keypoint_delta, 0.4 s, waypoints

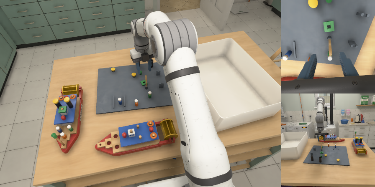R -11 644 646, 5 99 -15, 94 1 33, 48. Base. Camera 796, -4 79 61, 100 5 0

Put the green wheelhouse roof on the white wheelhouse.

R495583532507498489505497495 B500500500
